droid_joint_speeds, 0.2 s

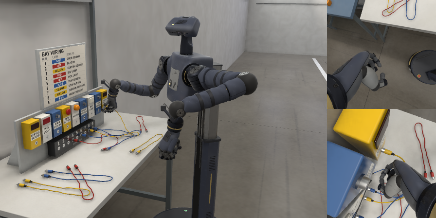R joints 0 46 1 117 31 -101 156, 455 -426 137, 64 17 -75, -51 -65 -57, 0, tips 17 40 106, 20 51 108, 7 45 62, -10 43 56, -22 42 51. L joints 58 104 -74 110 97 -66 17, 310 492 210, -50 -21 -84, -84 -12 53, 11, tips 17 -29 107, 18 -65 107, 7 -44 74, -10 -41 66, -21 -39 59. Torso joints 831. Base. Camera 797 1677 803, -33 -90 -29, -94 34 2

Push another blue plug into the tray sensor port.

[-0.03, -0.01, 0.00, 0.04, -0.01, -0.02, 0.02, 0.99, 0.000, 0.000, 0.000, 0.000, 0.000, 0.000, 0.000, 0.000, 0.000, 0.000, 0.000, 0.000, 0.000, 0.000, 0.000, 0.00, 0.00, 0.00, 0.00, 0.00, 0.00, 0.00, 0.89, 0.000, 0.000, 0.000, 0.000, 0.000, 0.000, 0.000, 0.000, 0.000, 0.000, 0.000, 0.000, 0.000, 0.000, 0.000, 0.000, 0.000, 0.000, 0.00]
